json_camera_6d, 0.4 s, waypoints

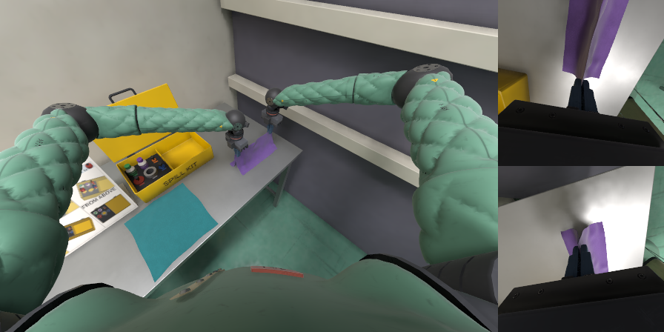R 120 -202 962, -1 61 79, 69 57 -43, 2. L -59 -62 854, 0 60 80, 69 57 -43, 2. Base. Head -5 52. Camera 751, 0 -61 -79
{"right": {"position": [0.120, -0.202, 0.962], "rotation": [0.719, -0.550, 0.425, 0.695, 0.574, -0.433], "gripper": 0.002}, "left": {"position": [-0.059, -0.062, 0.854], "rotation": [0.720, -0.552, 0.420, 0.694, 0.575, -0.434], "gripper": 0.002}, "base": [0.000, 0.000, 0.000], "head": [-0.090, 0.905]}

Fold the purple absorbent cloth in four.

{"right": {"position": [0.118, -0.264, 0.924], "rotation": [0.830, -0.441, 0.341, 0.558, 0.657, -0.507], "gripper": 0.001}, "left": {"position": [-0.089, -0.149, 0.839], "rotation": [0.831, -0.440, 0.342, 0.557, 0.658, -0.507], "gripper": 0.000}, "base": [0.000, 0.000, 0.000], "head": [-0.090, 0.904]}
